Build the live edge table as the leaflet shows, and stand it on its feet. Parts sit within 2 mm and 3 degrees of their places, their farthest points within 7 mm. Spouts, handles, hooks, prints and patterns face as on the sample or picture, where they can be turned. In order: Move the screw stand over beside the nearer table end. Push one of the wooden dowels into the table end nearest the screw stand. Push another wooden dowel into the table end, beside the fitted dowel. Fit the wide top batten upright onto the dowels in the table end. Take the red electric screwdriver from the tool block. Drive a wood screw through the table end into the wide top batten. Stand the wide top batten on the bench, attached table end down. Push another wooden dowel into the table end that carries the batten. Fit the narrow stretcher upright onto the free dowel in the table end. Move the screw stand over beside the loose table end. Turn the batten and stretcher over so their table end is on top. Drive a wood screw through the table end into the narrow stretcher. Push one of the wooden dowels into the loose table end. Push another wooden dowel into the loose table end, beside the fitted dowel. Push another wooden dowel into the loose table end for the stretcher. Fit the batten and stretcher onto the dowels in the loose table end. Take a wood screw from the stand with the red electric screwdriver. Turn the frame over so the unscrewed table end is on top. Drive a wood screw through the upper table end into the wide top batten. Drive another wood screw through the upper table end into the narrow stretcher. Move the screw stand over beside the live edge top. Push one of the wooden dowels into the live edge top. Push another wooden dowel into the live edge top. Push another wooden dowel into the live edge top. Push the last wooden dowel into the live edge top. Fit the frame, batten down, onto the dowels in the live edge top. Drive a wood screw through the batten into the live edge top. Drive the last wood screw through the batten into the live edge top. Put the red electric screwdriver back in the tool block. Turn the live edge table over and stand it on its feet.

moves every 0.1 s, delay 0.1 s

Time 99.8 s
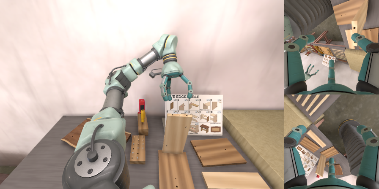C530 R633553235505600503406506465135t500425646i565537647m435538647e602509169 L530564359510584447489554584094t500560647i545474647m454473647e468549366 E564530

L480498539514501502500t500491500i496502500m504502500
L478498541513501502500t500491500m503502500
L475501546514502502500t500496500i499500500m501500500
L473506550514502502500t500494499i488507498m513507498e494480495
L473515552514501502500t500499500i499501500m501501500e494488496
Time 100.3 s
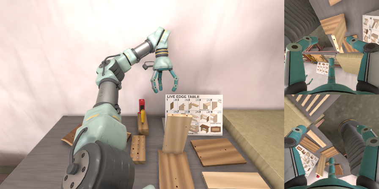C530 R633554235505600503406506465135t500425646i565537647m435538647e602509169 L519566382506594468490533594077t500548647i539477646m461477647e462538364 E564530

L474523551513501502500t500492499i491505499m509506499e496496498
L475533548511501502500t500499500i505497501m495498501
L476540545510501502500m496498500
L477545543509501502500
L478547542509501502500
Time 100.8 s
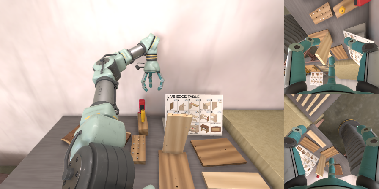C530 R633553235505600503406506465135t500425646i565537647m435538647e602509169 L508582405503599484491516598074t500545647i539478647m462478647e460541364 E564530

L478547541509501501500
L478546541510501501500
L479542538509500501500
L482536533508500501500
L487527524506500501500
